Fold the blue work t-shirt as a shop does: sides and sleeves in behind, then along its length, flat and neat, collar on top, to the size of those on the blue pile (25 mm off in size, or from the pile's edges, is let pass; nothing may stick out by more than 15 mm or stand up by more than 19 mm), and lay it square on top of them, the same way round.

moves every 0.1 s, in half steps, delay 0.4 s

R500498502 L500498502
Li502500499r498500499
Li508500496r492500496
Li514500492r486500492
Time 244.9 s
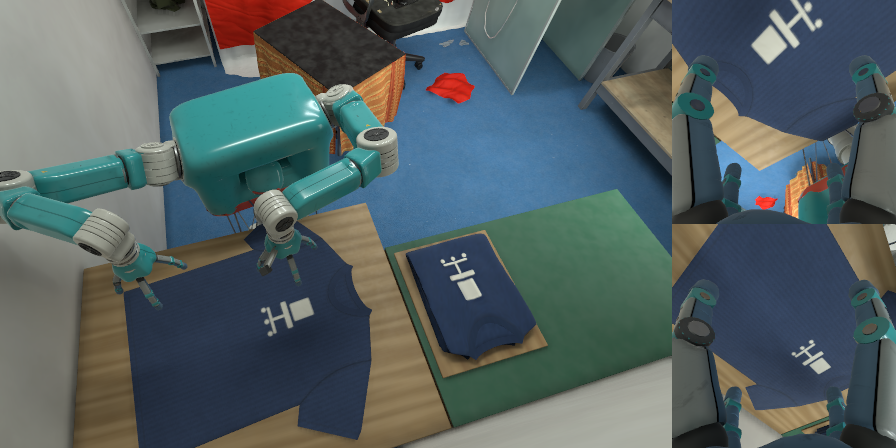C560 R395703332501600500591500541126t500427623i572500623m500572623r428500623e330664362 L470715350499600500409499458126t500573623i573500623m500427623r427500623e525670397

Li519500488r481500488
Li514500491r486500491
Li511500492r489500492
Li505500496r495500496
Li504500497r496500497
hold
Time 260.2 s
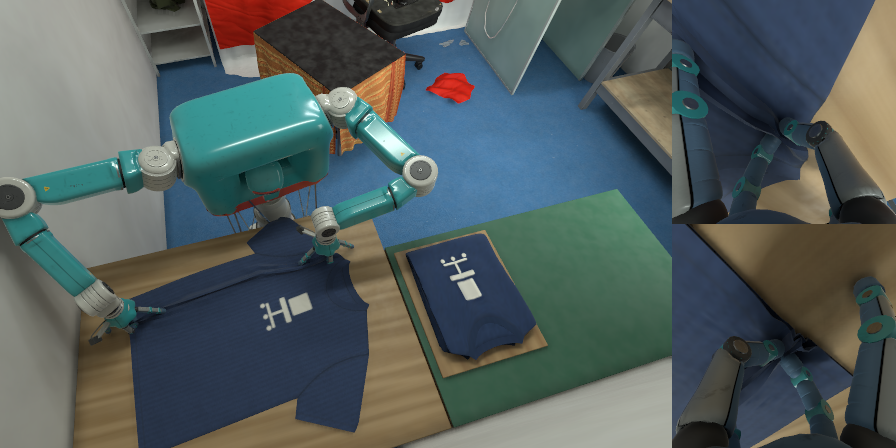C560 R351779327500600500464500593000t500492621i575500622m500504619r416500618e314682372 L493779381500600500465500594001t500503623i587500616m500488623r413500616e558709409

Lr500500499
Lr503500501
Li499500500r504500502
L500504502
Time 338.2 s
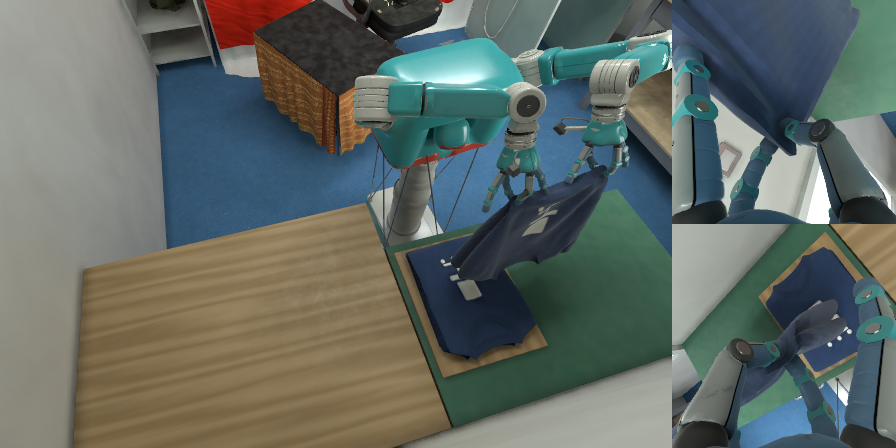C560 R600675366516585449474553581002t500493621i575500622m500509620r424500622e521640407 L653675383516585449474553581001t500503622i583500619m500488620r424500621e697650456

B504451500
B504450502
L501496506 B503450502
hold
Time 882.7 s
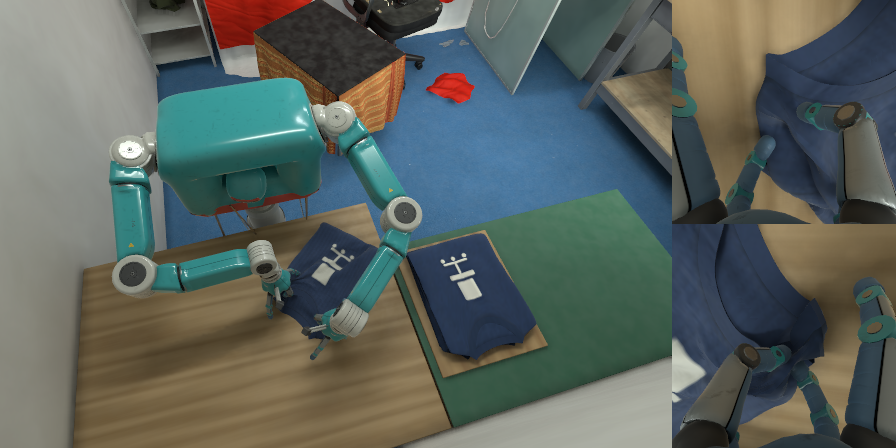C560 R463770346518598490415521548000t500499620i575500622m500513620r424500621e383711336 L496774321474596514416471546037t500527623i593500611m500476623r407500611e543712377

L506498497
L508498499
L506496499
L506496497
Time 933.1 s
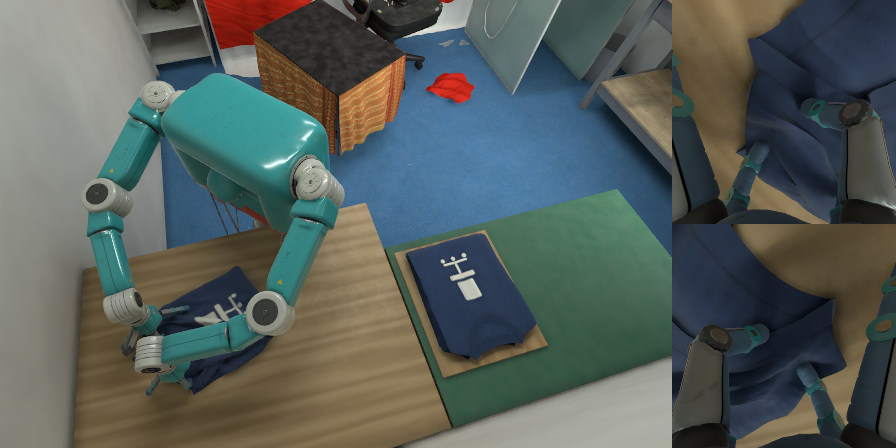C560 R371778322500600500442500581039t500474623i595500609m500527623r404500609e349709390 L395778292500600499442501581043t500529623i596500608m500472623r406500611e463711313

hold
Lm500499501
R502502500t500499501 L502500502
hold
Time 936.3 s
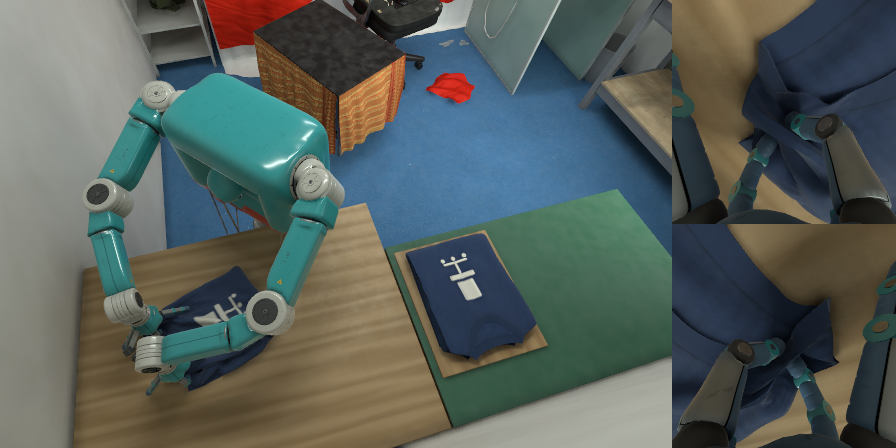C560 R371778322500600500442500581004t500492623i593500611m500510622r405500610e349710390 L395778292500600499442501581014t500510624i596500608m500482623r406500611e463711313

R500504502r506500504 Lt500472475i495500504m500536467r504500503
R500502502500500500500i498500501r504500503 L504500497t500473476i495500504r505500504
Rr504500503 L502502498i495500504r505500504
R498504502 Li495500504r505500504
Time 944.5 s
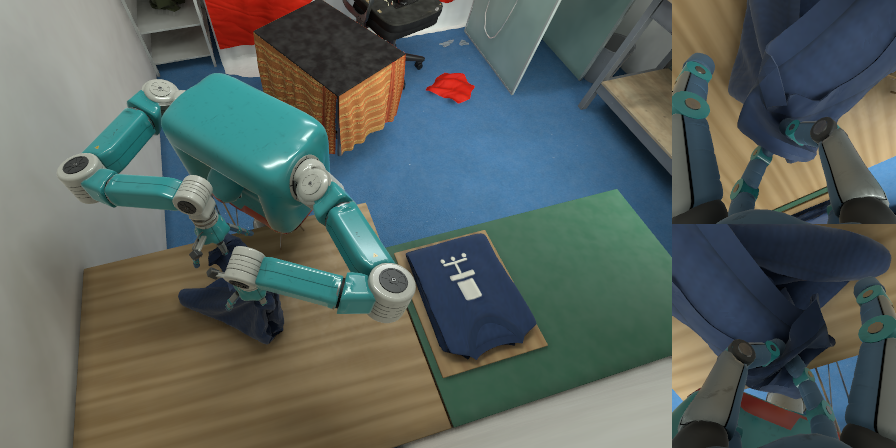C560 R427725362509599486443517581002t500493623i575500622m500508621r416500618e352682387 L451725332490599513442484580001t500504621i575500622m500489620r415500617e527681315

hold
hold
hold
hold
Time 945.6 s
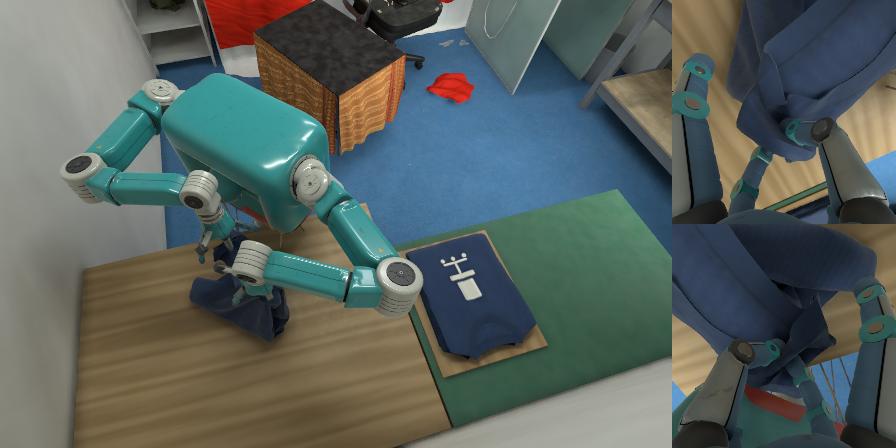C560 R430724364510599486443517581002t500493623i575500622m500508621r416500618e354681386 L454724334491599514442484580001t500504621i575500622m500489620r415500617e530680317

R480506487 L480506487
R475508483 L475508483500500502500
R471510480 L471508480
R468512478e475522508 L468512476
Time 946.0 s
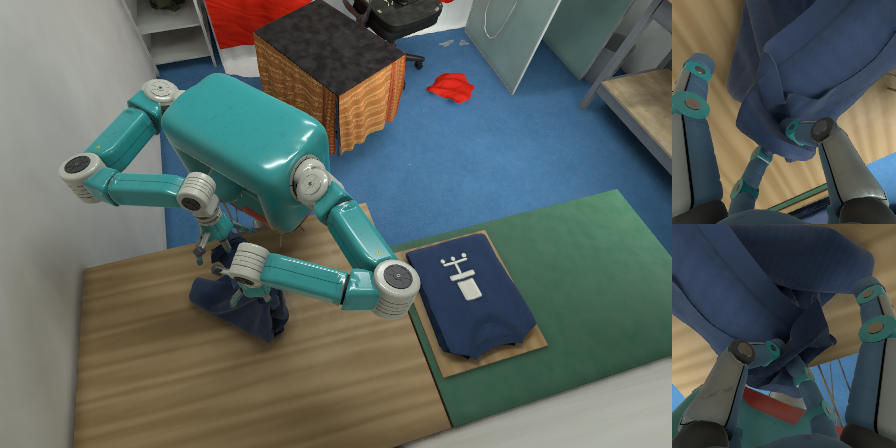C560 R428725362510599486443517581002t500493623i575500622m500508621r416500618e353681387 L452725332491599514442483580001t500504621i575500622m500489620r415500617e528681316

R464514477498498500500 L464516475
R462516473 L462516473
R459518472 L461518471e464512487
R460520474 L461520471
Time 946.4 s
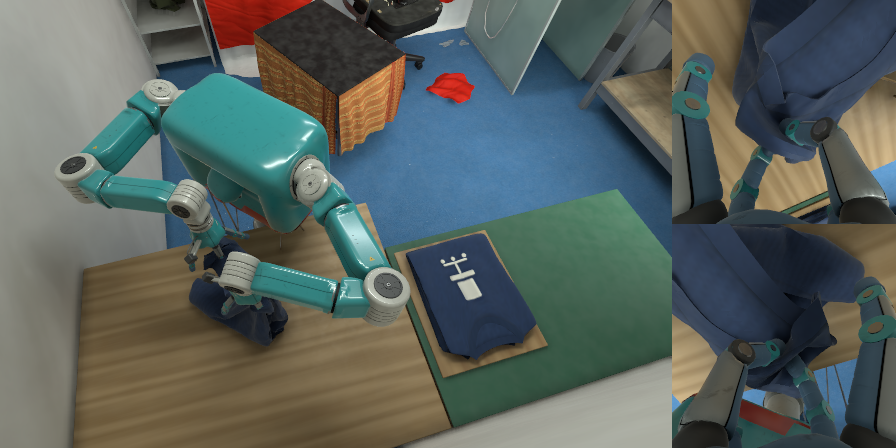C560 R422728358510599486443517581002t500493623i575500622m500508621r416500618e348685388 L446727328490598514443483580001t500504621i575500622m500489620r415500617e521685312

R462520473 L460520474
R462522473500500498500 L462522473
R462522473 L462522473
R462524475 L462522475
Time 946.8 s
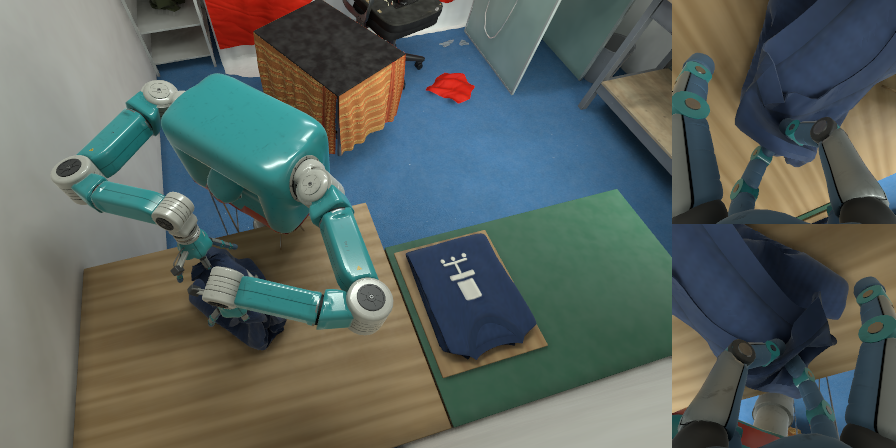C560 R414731352510598486443517580002t500493623i575500622m500508621r416500618e343687390 L438731322490598514442483580001t500504621i575500622m500489620r415500617e515688309

R464524475 L464524475
R464526477 L464526475
R464528477 L464526475
R464528477 L464528475
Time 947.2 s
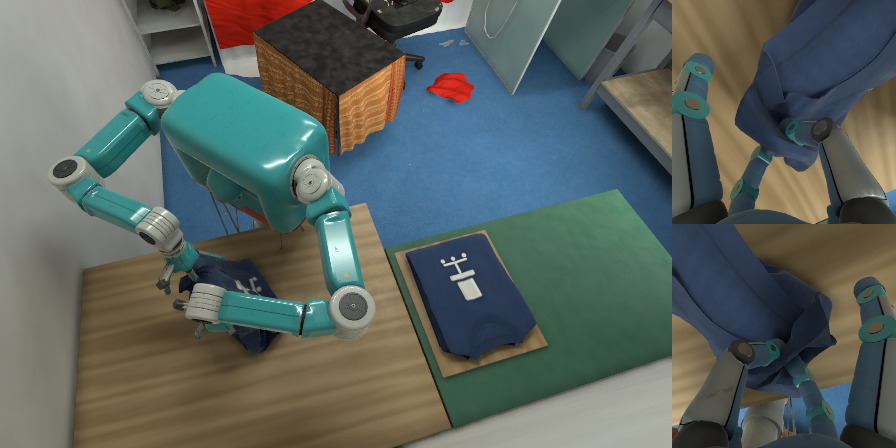C560 R405737346511598486443518580002t500493623i575500622m500508621r416500618e339691392 L429737316490598514442483580001t500504621i575500622m500489620r415500617e506692307

R466530477 L466530475
R468532476 L466530477
R466532477 L466530477
R466532477 L466532477498500502500
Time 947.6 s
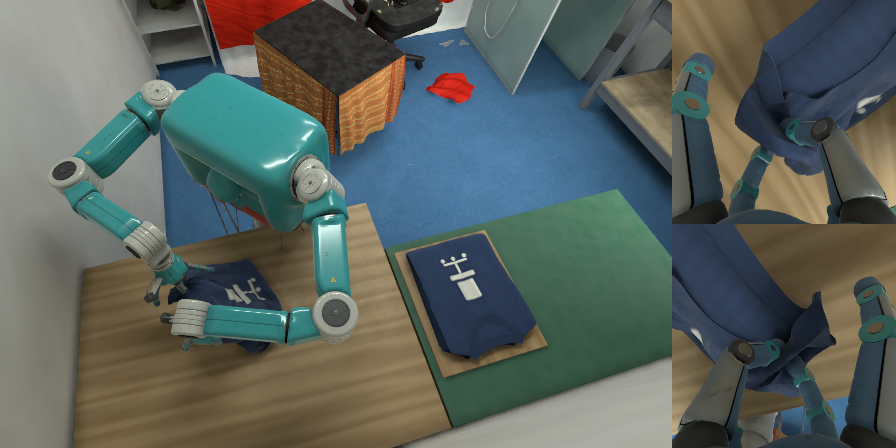C560 R397743340511598485443518580002t500493623i575500622m500508621r416500618e335694394 L421743310490598515442482580001t500504621i575500622m500489620r415500617e498696306

R466532477 L466532477
R468532478 L466532477
R466530477 L466532477
R466530477 L468532476
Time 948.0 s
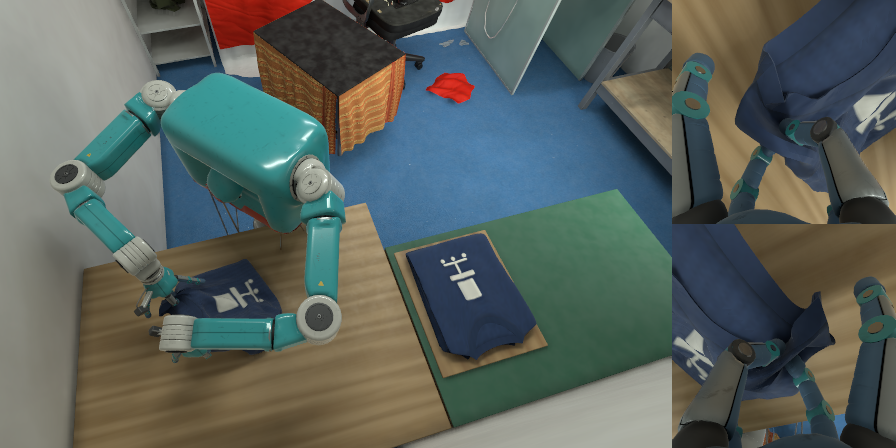C560 R389751335511598485443518580002t500493623i575500622m500508621r416500618e334698396 L413750304490598515442482580001t500504621i575500622m500489620r415500617e490700306

R466530477 L468532476
R466528477 L468530478
R468526476 L471530480
R473522480 L475526482
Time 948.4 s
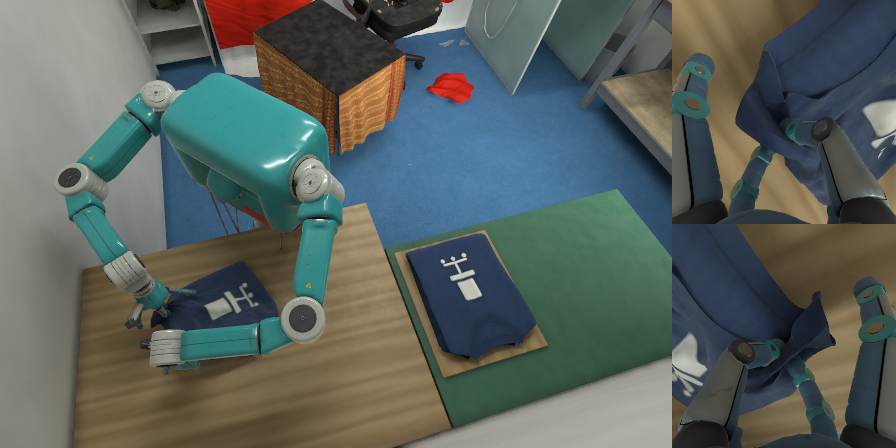C560 R382759329511598485443518580002t500493623i575500622m500508621r416500618e334702396 L406758299490598515442482580001t500504621i575500622m500489620r415500617e482704307

R477520481 L477524483
R480516485 L480520487
R482512489 L484516488
R486508490 L488512490498500500500
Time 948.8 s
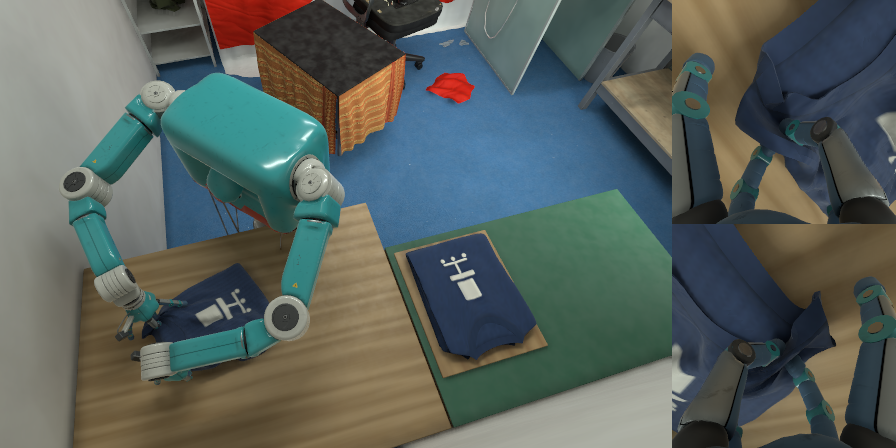C560 R374766323511598485443518580002t500493623i575500622m500508621r416500618e336706396 L399766294490598515442482580001t500504621i575500622m500489620r415500617e472708310

R489506492 L491508495
R493504495 L495504497
R498502498 L498502498
hold
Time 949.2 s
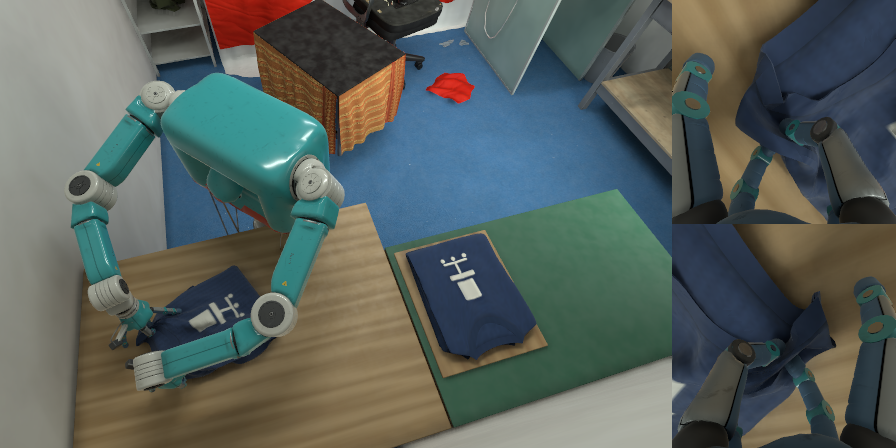C560 R369770320511598485443518580002t500493623i575500622m500508621r416500618e338708395 L394771291490598515442482580001t500504621i575500622m500489620r415500617e465710312

hold
L500496500
hold
hold
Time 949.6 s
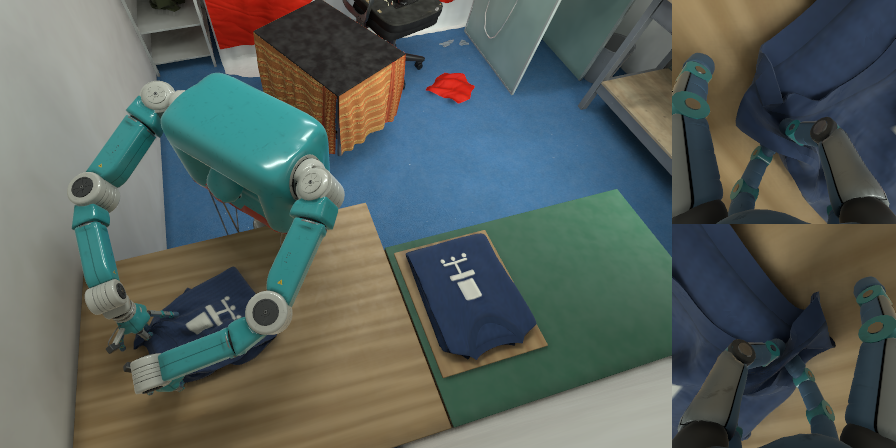C560 R368772318511598485443518580002t500493623i575500622m500508621r416500618e339708394 L393773289490598514442482580001t500504621i575500622m500489620r415500617e463710313

hold
hold
hold
hold
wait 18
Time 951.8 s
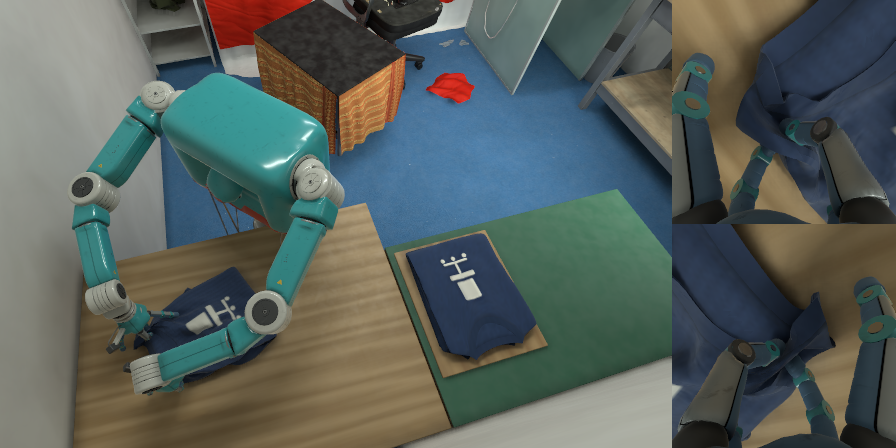C560 R368772318511598485443518580002t500493623i575500622m500508621r416500618e339708394 L393773289490598514442482580001t500504621i575500622m500489620r415500617e462710313

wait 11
L502498500t500474477m500534469
L504498497t500484486i505500498m500526480r498500498
L506498497t500505498i514500492m500504497r493500494
L506496497t500520502i516500490m500487503
L504496497t500522503i514500491m500482504r491500493
L504496497t500520502i510500492m500481504
L504496497t500508501m500491502r496500496
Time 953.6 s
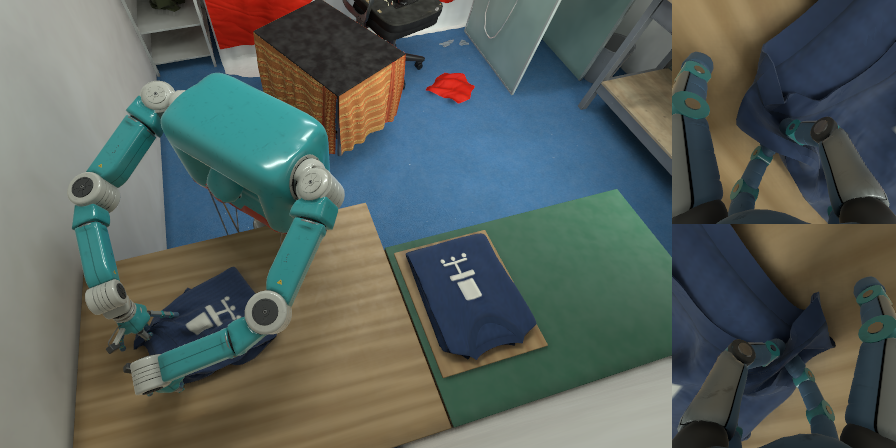C560 R368772318511598485443518580002t500493623i575500622m500508621r416500618e339708394 L393773289490598514442482580002t500505621i578500621m500489620r414500617e462710313

L504498497t500501500m500498500r498500498
L504498497t500498500i503500497
L504498497i503500497
L506496497
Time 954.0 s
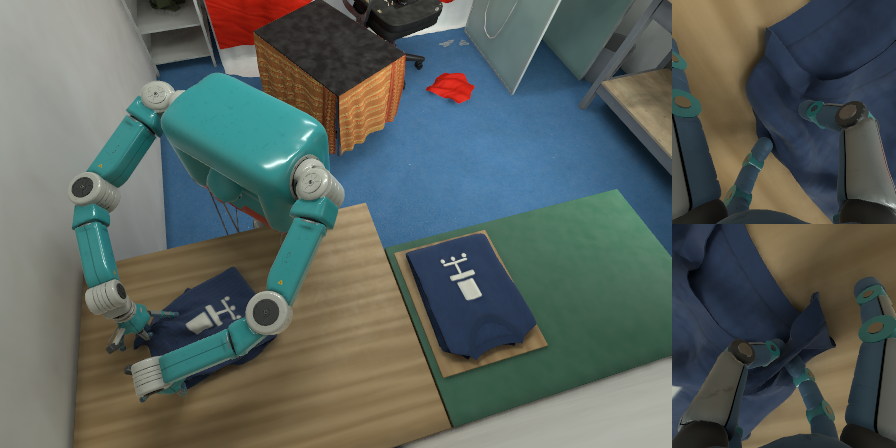C560 R368772318511598485443518580002t500493623i575500622m500508621r416500618e339708394 L394773288490598514442482580041t500528623i595500610m500474623r405500610e463710313

L506496497
L504498497
L504498497
hold
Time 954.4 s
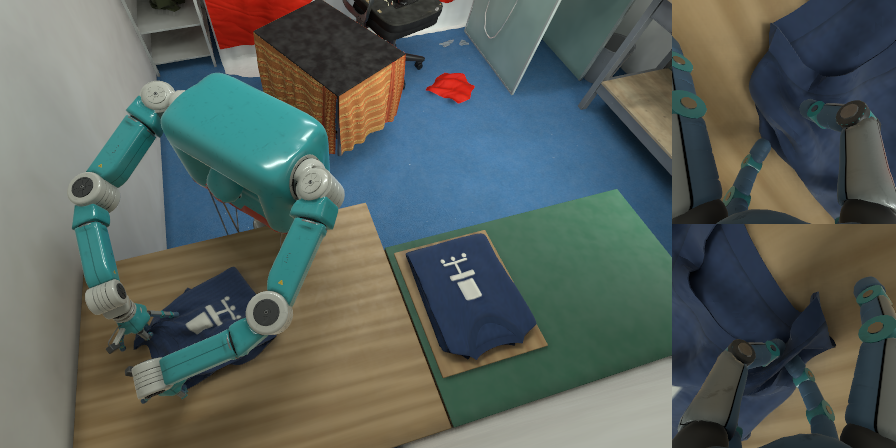C560 R368772318511598485443518580002t500493623i575500622m500508621r416500618e339708394 L394774287490598514442482580040t500527623i593500611m500473623r404500608e463710313

hold
hold
hold
hold
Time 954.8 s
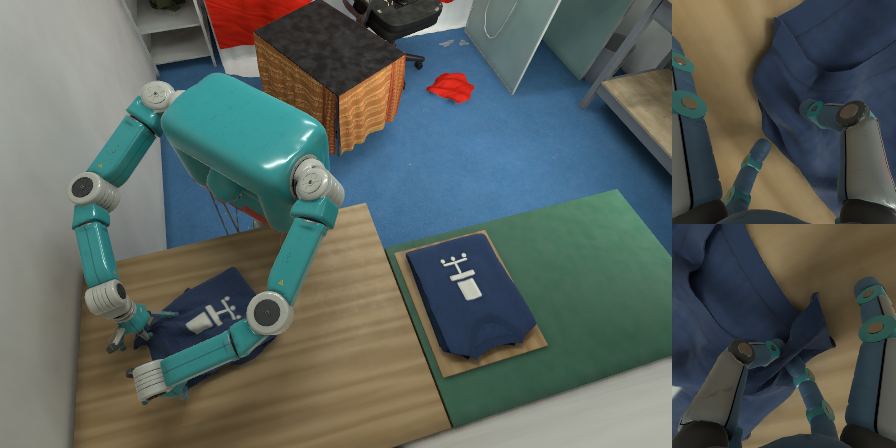C560 R368772318511598485443518580002t500493623i575500622m500508621r416500618e339708394 L395774286490598514442482580040t500527623i593500612m500473623r404500608e463710313

L502494500
L504492497
L505486495498502498500
L507482493495502497500
L505478493495500497500
L503474495495500497500
L500472500495500497500
L494470503495500497500
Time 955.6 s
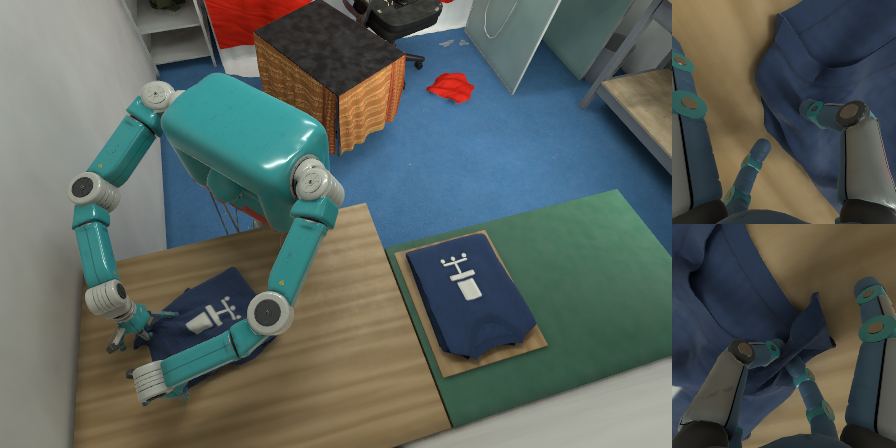C560 R368772318511598485443518580002t500493623i575500622m500508621r416500618e339708394 L396772285490599514443483580040t500527623i593500612m500473623r404500608e464709313

L488468504495500497500
L483470507493500497500
L482478505493500497500
L482486505495500497500
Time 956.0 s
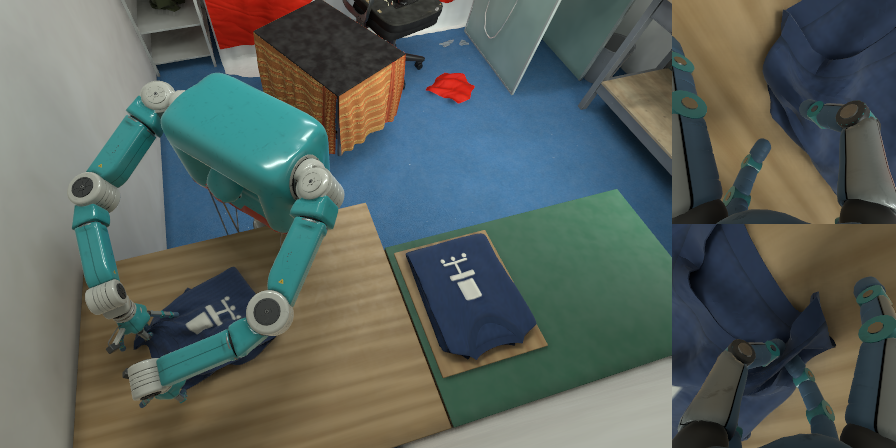C560 R368772318511598485443518580002t500493623i575500622m500508621r416500618e339708394 L396767284493599510442488581040t500527623i593500612m500473623r404500608e463705312

L480494503
L476498504498500498500
L476500504
L480502501498500500500
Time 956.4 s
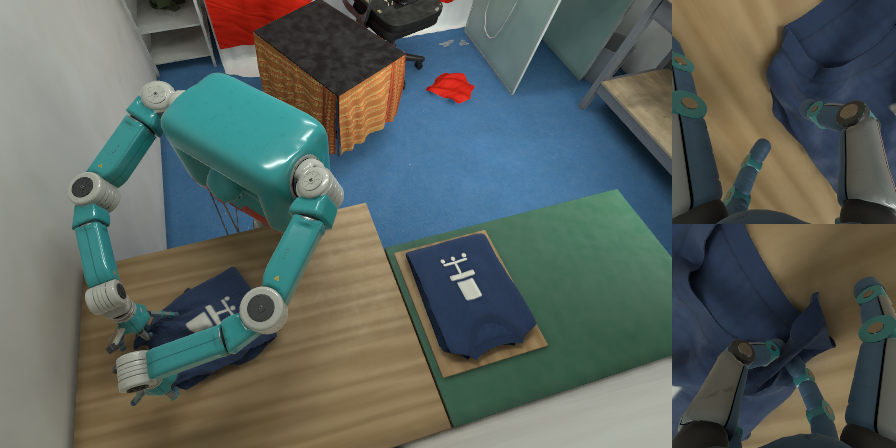C560 R368772318511598485443518580002t500493623i575500622m500508621r416500618e339708394 L393762285495600506442492581040t500527623i593500612m500473623r404500608e461703313

L486500500498500500500
L492500501
hold
hold
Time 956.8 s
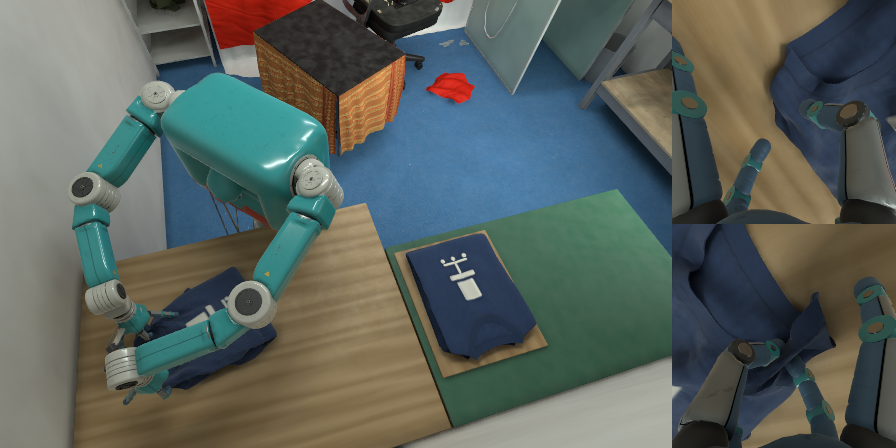C560 R368772318511598485443518580002t500493623i575500622m500508621r416500618e339708394 L388762285497600505442494581040t500527623i593500612m500473623r404500608e454702316

hold
hold
hold
hold
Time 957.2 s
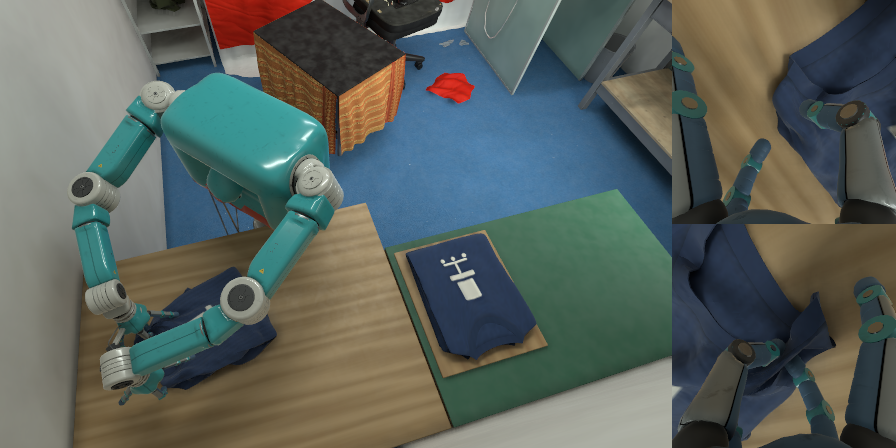C560 R368772318511598485443518580002t500493623i575500622m500508621r416500618e339708394 L386763285497600504442495581040t500527623i593500612m500473623r404500608e451702318

hold
R498496502498500498500 L497498505t500495500m500505500
R499496504495500497500 L493500507
R499494506489500494500 L486504512498500498500t500495500
R497494507484500490500 L482510515495500497500t500492497i503500498m500511496r501500502
R497494505482498487500 L480514517t500499500i504500497m500501500r500500501
R499496504482498487500m500463463 L482514515496500499500
R501496504489500492500 L489516510496500499500
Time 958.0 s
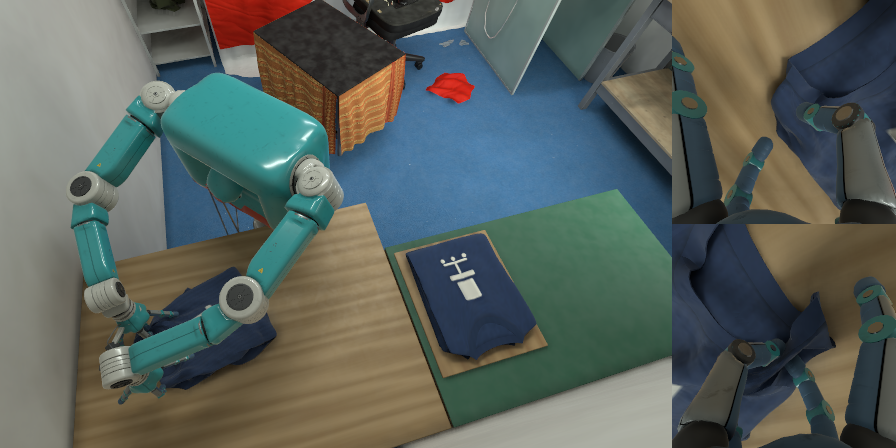C560 R367772318513598483443521579002t500493623i575500622m500508621r416500618e338709395 L385763286497600504442495581032t500523623i593500612m500477623r404500608e450702318

L493518507496500499500
L499522504498500498500
L500524502
L500524502
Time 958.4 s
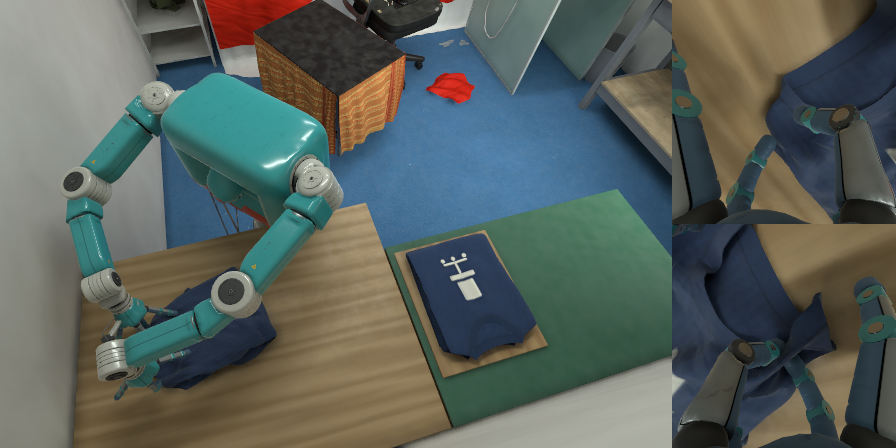C560 R367771319521593470445536575002t500492623i575500622m500508621r416500618e330711401 L381767289499600501442499581027t500520623i595500610m500480623r404500609e445704322

L500522502
L500514500
L500508500
hold
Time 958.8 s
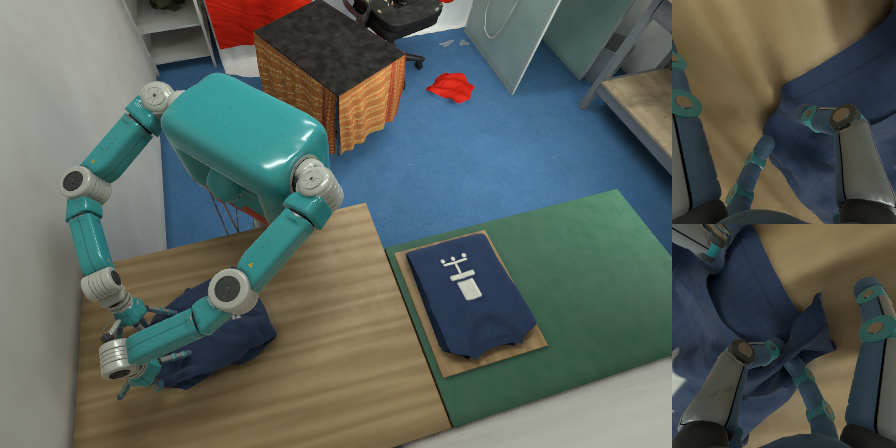C560 R367771319522593470446537575002t500492623i575500622m500508621r416500618e329712402 L380774289500600500442500581029t500521623i595500610m500479623r404500609e442707325

hold
hold
hold
hold
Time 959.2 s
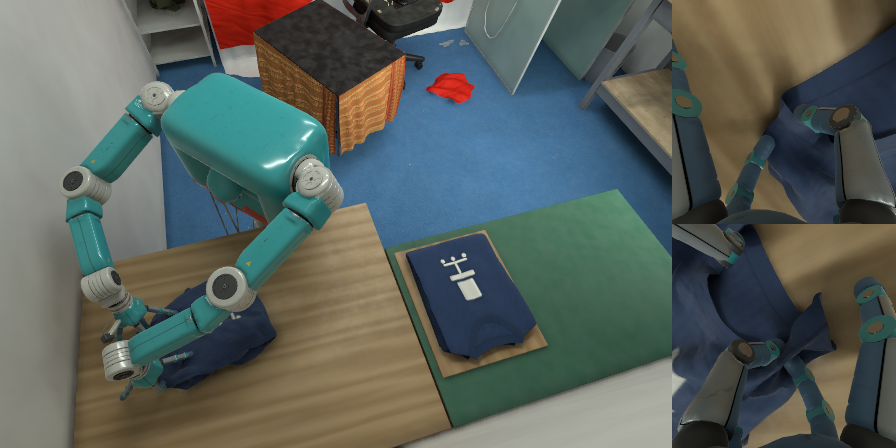C560 R367771319522593470446537575002t500492623i575500622m500508621r416500618e329712402 L380776289500600500442500581029t500521623i595500610m500479623r404500609e440708327

L502500502
L502502500
L502504500
L500504502
L500504502
L502504502
L500504502
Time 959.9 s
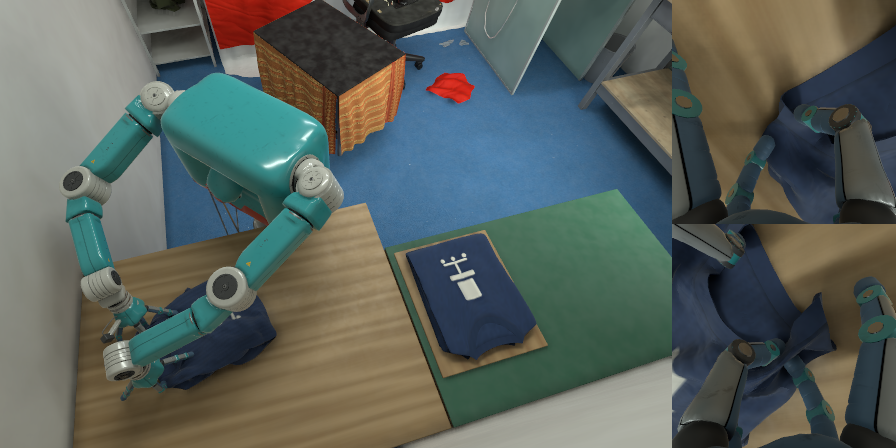C560 R367771319522593470446537575002t500492623i575500622m500508621r416500618e329712402 L380777289500600500442500581029t500521623i595500610m500479623r404500609e440708327

L500502502
L500500502
hold
hold
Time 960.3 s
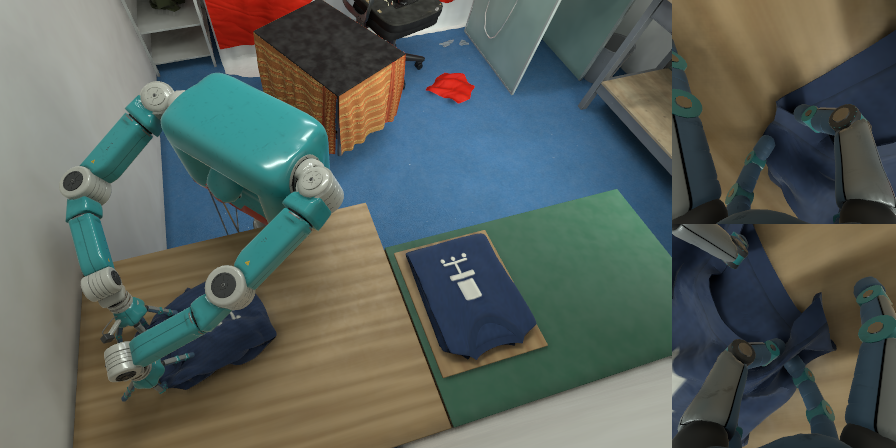C560 R367771319522593470446537575002t500492623i575500622m500508621r416500618e329712402 L380779289500600500442500581029t500521623i595500610m500479623r404500609e439709328

hold
hold
Lt500497500m500503500
Lt500495500m500504500
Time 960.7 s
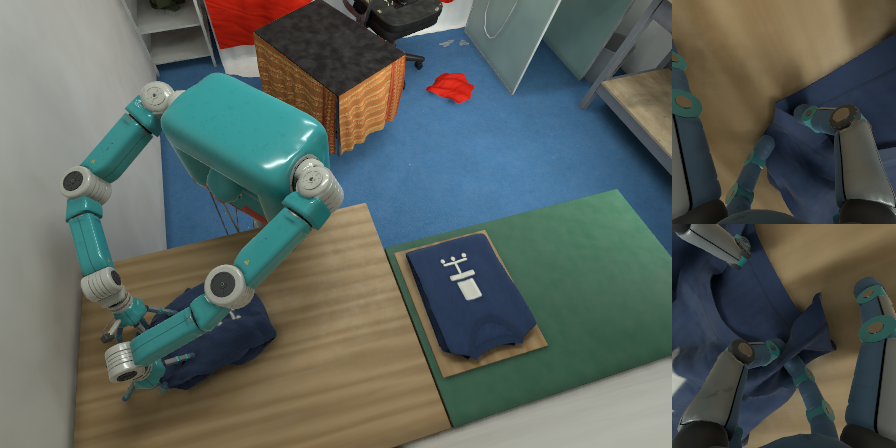C560 R367771319522593470446537575002t500492623i575500622m500508621r416500618e329712402 L380779289500600500442500581029t500521623i595500610m500479623r404500609e439710329

L500500502m500504500
L500502502t500495500m500505500
L500502502t500495500m500505500
Lt500495500
Lt500495500m500504500
Lt500495500m500504500
Lt500495500m500504500
